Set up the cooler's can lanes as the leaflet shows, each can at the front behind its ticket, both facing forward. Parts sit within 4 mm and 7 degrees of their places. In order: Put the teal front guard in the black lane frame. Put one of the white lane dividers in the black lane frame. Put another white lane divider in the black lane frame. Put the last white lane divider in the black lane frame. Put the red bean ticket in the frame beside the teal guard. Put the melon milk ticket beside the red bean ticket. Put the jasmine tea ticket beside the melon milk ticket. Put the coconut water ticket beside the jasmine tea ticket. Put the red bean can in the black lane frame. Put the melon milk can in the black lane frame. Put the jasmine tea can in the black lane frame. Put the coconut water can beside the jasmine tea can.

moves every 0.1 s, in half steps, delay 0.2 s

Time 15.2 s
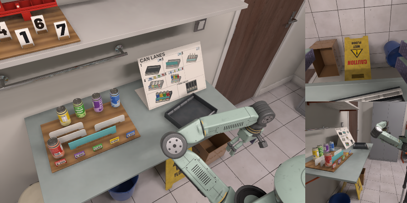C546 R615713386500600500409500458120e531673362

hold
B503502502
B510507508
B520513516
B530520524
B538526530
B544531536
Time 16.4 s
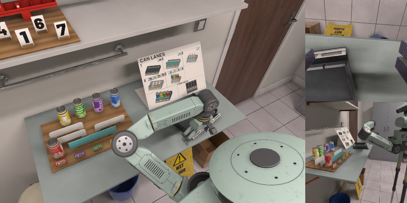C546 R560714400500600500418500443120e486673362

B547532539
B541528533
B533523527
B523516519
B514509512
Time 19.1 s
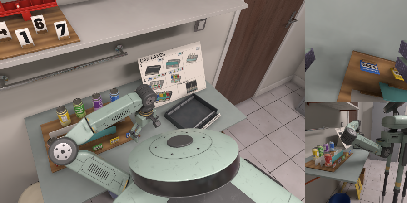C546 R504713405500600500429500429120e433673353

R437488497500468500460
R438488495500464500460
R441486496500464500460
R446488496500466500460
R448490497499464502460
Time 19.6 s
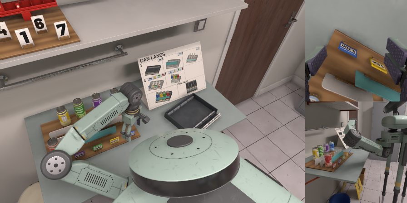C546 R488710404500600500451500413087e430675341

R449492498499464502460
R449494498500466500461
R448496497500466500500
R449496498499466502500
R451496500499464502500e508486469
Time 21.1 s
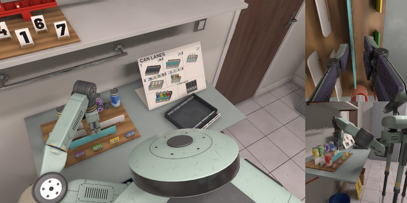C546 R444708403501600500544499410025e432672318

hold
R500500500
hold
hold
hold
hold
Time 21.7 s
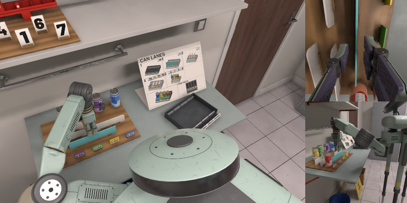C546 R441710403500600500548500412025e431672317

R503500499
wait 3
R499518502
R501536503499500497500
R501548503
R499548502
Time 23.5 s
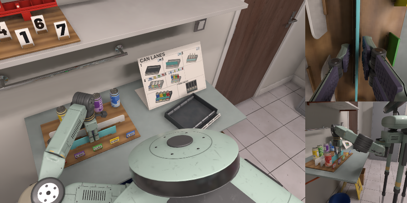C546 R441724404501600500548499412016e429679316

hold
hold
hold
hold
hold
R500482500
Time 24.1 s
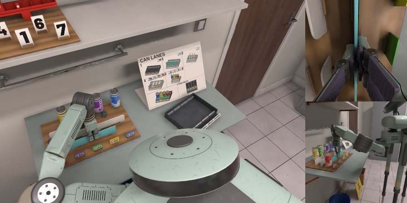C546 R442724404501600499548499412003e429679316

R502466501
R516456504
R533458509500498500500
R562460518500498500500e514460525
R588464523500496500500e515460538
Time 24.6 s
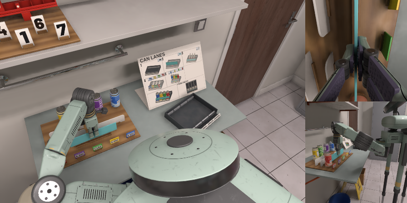C546 R444717404501600500548499412003e430676317

R601470526500496500500e502484555
R602478525500496500500e499496564
R604484525501496498500e497504574
R606486526501494498500e506494573
R608490525501494498500e512492580
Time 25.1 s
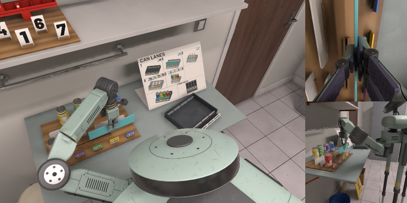C546 R468709410500600500551500414003e432669329

R605494523500494500500e513498587
R605498523500494500500e516510596
R608498525501494498500e527502596
R606500524501494498500e533504597
R608498525501494498500e544498596
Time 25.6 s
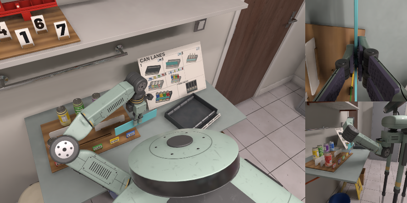C546 R497707417500600500556500417003e435669352

R604500525500494500500e550504597
R606500526500494500500e558502593
R606502524501494498500e563510591
R606502524501494498500e570502581
R606502526501494498500e578494571
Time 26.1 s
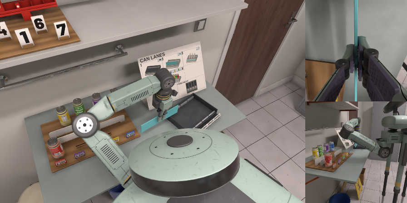C546 R526707423499600499561500420003e448668378

R606500526501494498500e583506573
R606502524501494498500e587510568
R606504526502494501500e592498555
R604502525502496501500
R604500525503496499500
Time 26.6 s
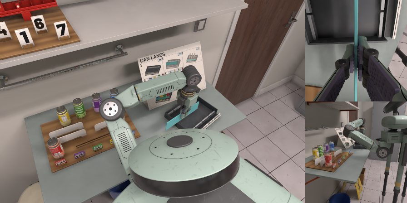C546 R555708430500600499565499424003e470670398

R600504524501496498500
R588506521501496498500
R558512516
R531516510
R509512505
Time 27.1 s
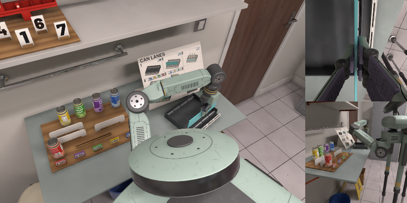C546 R581709435499600499568500427003e496668407

hold
hold
R500500500
R500502500
R499514497
R497526497
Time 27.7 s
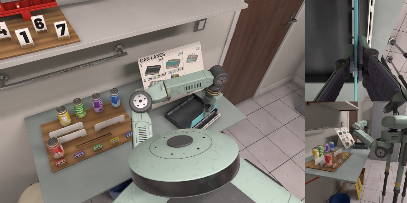C546 R583711436500600500568500427003e499669408

R498520499
R500508500
R500500500
hold
hold
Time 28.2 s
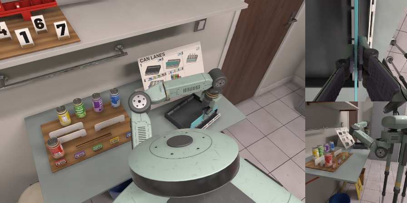C546 R583715436500600500568500427003e498671409

R500504500500498500500
R500508500
R500512500
R500512500502500501500
R500512500
R501512498
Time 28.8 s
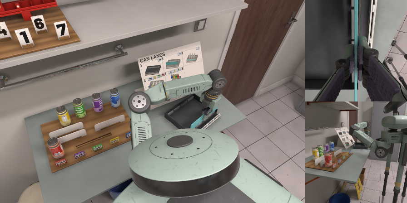C546 R583717436500600500569500427003e498671409

R500512500
R500510500
R500510500
R500512500
R500512500
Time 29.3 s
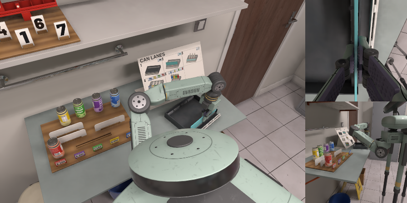C546 R583720436500600501569501427003e497672410

R500510500
R500514500
R499514502
R500512500
R498510499
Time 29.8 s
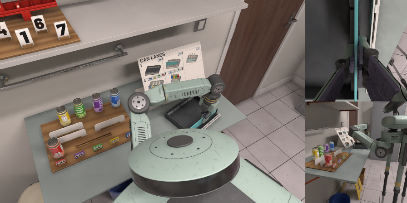C546 R583723436500600500568500427003e497673410

hold
R499504502
hold
hold
R500500500500500500500
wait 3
R500500500500500500512
R500502500
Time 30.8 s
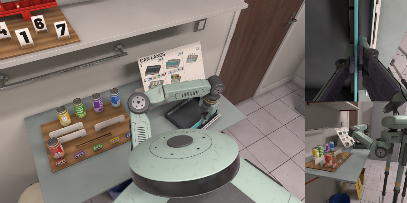C546 R583725436500600500568500427003e497674411

R502502501500498500500
R502502501
hold
hold
hold
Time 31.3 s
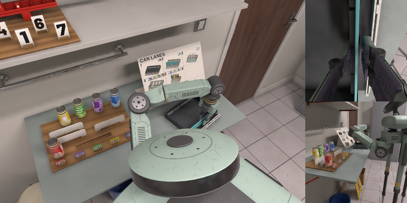C546 R583725436500600500569500427018e497674411

hold
R498500499
hold
hold
hold
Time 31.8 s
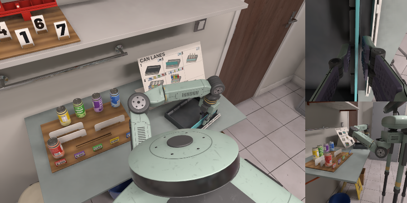C546 R583725436500600500569500427018e497674411

hold
hold
R500476500e503506503
R496452500e503508503
R481440499e493496497
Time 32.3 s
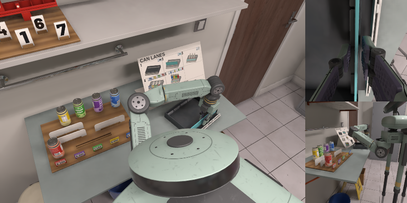C546 R583725436500600500569500427018e497674411

R463442496
R435452492
R410466489500500500504
R395478489
R391486488
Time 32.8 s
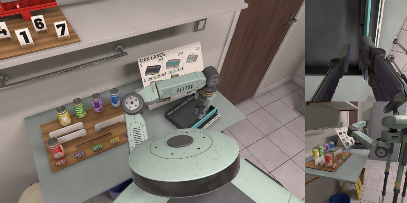C546 R572710435500600501569500427018e491672409

R393494488
R392498490
R389502493497504501500
R389504493497508501500
R391504494499510502500
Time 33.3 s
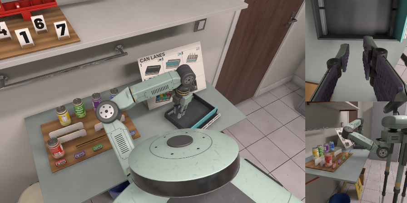C546 R543708432500600501568500427022e466673398

R391506494499512502500e431508435
R391506494499516502500e434504427
R391506494499516502500e441496421
R393506495500516500500e448506428
R391506494500516500500e454506426
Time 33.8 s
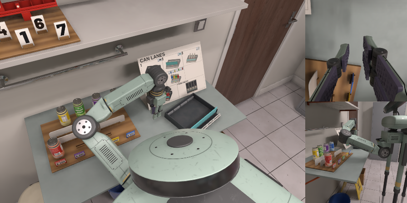C546 R513709430500600501559500420022e446678382

R389508493499514502500e461500425
R389506493499512502500e467502429
R391506492499508502500e476494430
R391508494e479498434
R395508494e480510447
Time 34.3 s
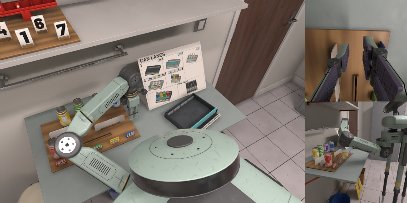C546 R484711429501600500548500413022e434679362

R402510494e485504451
R426512497e494488459
R458512499e499490474
R481508499e500498489
R494504500e499500497
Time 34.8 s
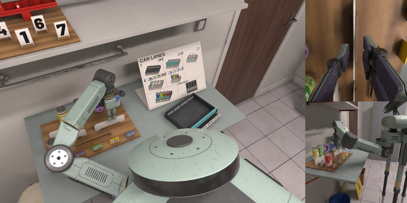C546 R460713428500600500548500412022e429679347

hold
hold
R504520500
R504542500500502500500
R503548499
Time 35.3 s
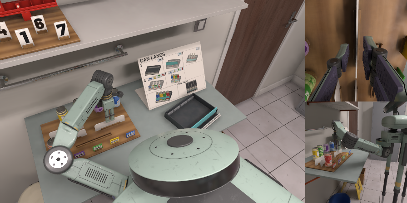C546 R458715428500600500548500412022e429679346

R500544500
R500526500
hold
hold
R500500500500500500478
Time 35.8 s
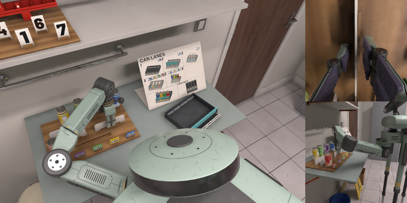C546 R459725427500600500547500412022e427684345

hold
hold
hold
hold
hold
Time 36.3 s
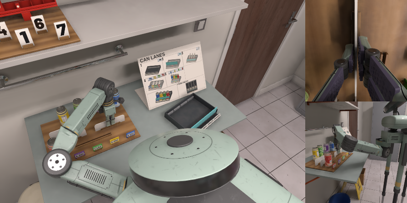C546 R459725427500600500547500412003e427684345

hold
hold
R500484500
R502466501500498500500
R509446504500492500500
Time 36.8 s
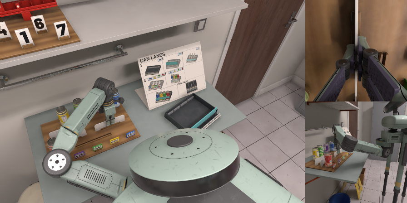C546 R459724427500600500547500412002e427684345

R521436508500484500500
R544430519500476500500
R563430531500468500500
R576442536500464500500
R581454536500464500500
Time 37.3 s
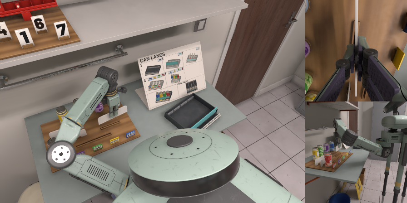C546 R465709430500600500559500419002e431675349

R581468534500464500500e534482561
R582480532501464498500e530496561
R582492532501464498500e529504563
R579498529500464500500e531500557
R578502526500462500500e533500554
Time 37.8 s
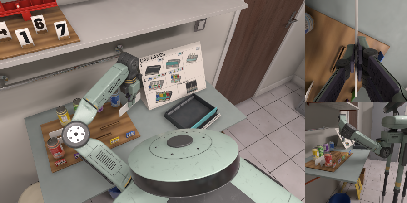C546 R487699439500600500583500444002e442666364

R577506523500462500500e531506553
R575508523501464498500e533504547
R575510523501464498500e535506548
R576510521502462501500e538510551
R576510521502464501500e541502544
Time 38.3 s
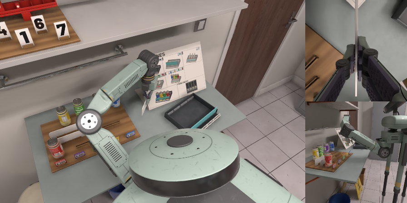C546 R508700446500600499597500475002e451666379

R576512519500464500500e546500542
R578512520501462498500e546512548
R578514520501462498500e548510547
R578514520500464500500e554498538
R581514519500464500500e560492534
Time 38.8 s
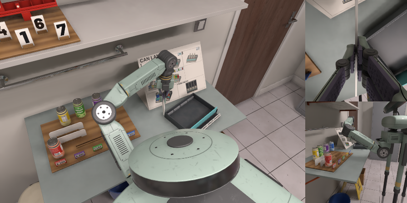C546 R529703451500600500600500510002e463668392

R583514519503464499500e560508538
R586514521503464499500e564520544
R592516523500464500500e574516542
R594518524500464500500e579506533
R598520523503464499500
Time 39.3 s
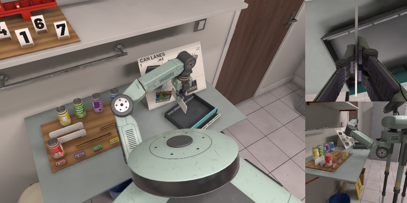C546 R551707457500600500591500542002e480670403

R596520522503468499500
R582520521500474500500
R554522515500484500500
R529522507503492499500
R510514502
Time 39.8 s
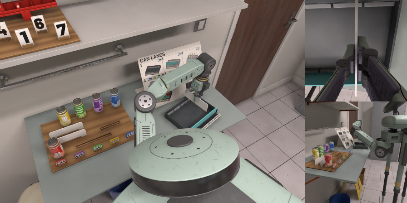C546 R576713462499600499575501566002e503672411

hold
hold
R499500502
hold
R500500500
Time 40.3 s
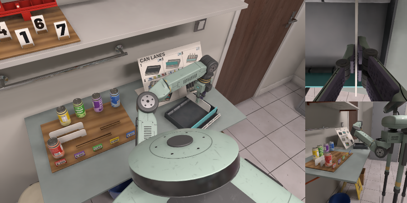C546 R578715463500600500573500568002e506673411

R503502497
R507504494
R506508496
R503510497
R501512498498500499500
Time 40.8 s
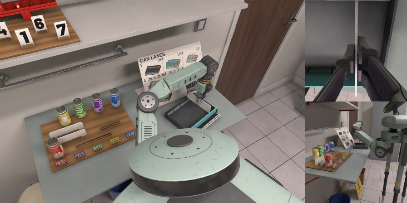C546 R579716462500600500573500568002e506673411

R501512498
R500514500
R500512500
R500510500
R500510500
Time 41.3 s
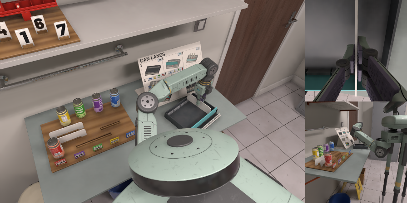C546 R579719462500600499573500568002e506675412

R500512500
R500512500
R500512500
R500512500
R500512500
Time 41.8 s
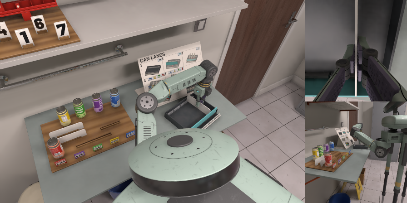C546 R579722462500600500573500568002e505676413

R500510500
R500510500
R500508500
R500504500
hold
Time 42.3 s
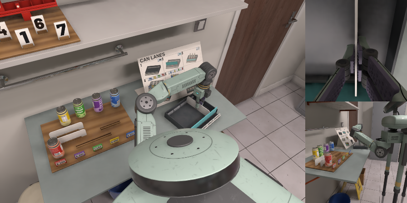C546 R579725462500600500573500568002e504677413

hold
R500500500
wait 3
R500500500500500500511
R500502500
hold
R500502500
hold
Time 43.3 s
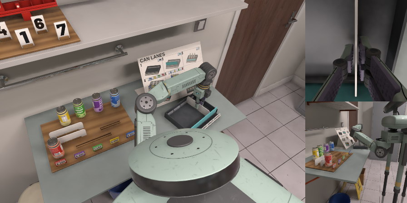C546 R579725462500600500573500568013e504677413

hold
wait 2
R500476500500502500500
R496450499500504500500
R481434493500508500500
R463436486500514500500
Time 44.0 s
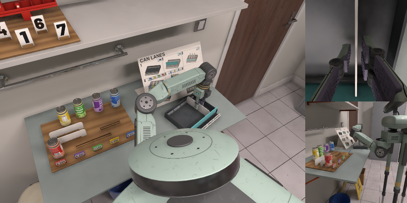C546 R579724462500600499574500568017e504677413

R433444478500520500500
R411458470500524500505
R398472465500526500500
R397484462499528502500
R393492461499532502500
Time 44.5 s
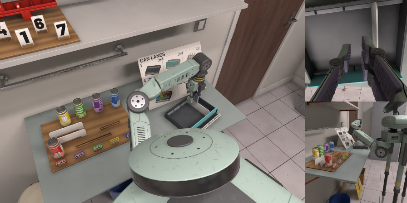C546 R566708457500600500583500556018e493669407

R394496463497532501500
R394500463497532501500e409520458
R392504462498536499500e410528454
R392504462500536500500e414530450
R392506462499536502500
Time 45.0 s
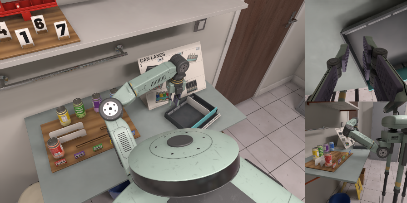C546 R537706447500600500595500530022e467670396

R394506463497538501500
R392506462497538501500e432520433
R392506462499538502500e436510422
R395506461499538502500e445502414
R397506462498538499500e451500410
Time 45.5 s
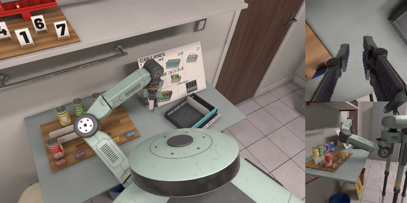C546 R509707437500600500600500496022e445677381

R397506462498538499500e461492408
R395506461499538502500e464502411
R395506461499538502500e471502414
R394506463500538500500e476506418
R394504463499536502500e484500419
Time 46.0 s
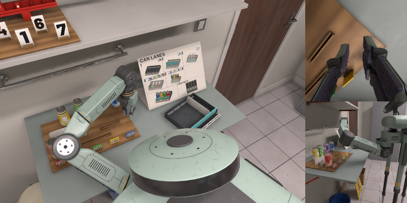C546 R480708427500600500592500462022e432678357

R395504461499534502500e488504427
R397504462499534502500e493498429
R395506461500534500500e496500432
R397506462500532500500e502494439
R395506461499530502500e501500447
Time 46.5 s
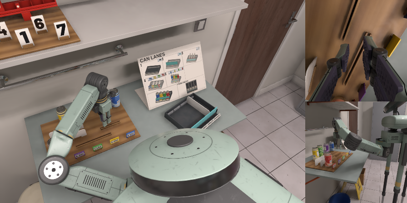C546 R452710417500600500575500433022e428679335

R395506461499528502500e503498454
R397508462499526502500e505496459
R402508464501522503500e502504467
R428510474501516503500
R455514484499508502500
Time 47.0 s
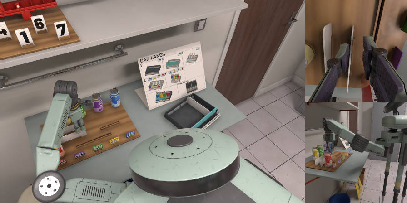C546 R423712407501600500554499416022e428679321

R481510495499504502500
hold
R500500500500500500500
hold
R502504501
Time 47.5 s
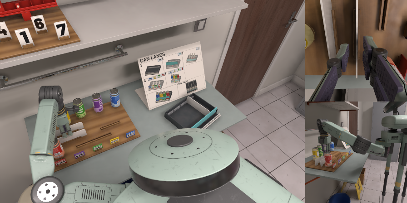C546 R412714403500600500547500412022e427681318

R504520501
R502540501
R501550498
R501546498
R500526500
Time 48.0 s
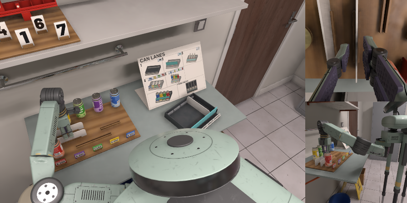C546 R412718403500600500547500412022e427683317

hold
R502500501
R502500501500500500478
R500500500
hold
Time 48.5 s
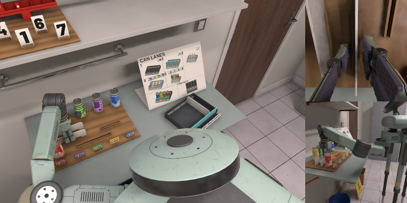C546 R412724403500600500547500412022e426686316

hold
hold
hold
hold
hold
